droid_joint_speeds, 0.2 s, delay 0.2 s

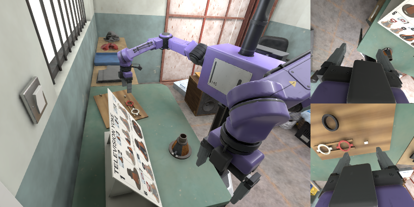R joints 141 87 32 104 -59 -99 50, 435 -471 93, 0 1 -100, -8 -100 -1, 82. L joints 152 18 10 84 3 -85 32, 550 299 281, 0 0 -100, 0 -100 0, 94. Torso joints 724. Base. Camera 813 385 638, -48 -66 -58, -84 54 7

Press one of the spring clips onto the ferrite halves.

[0.00, -0.01, 0.00, -0.01, 0.00, 0.01, -0.01, 0.13, 0.00, -0.01, 0.00, -0.01, 0.00, 0.00, 0.00, 0.00, 0.000, 0.000, 0.000, 0.00]
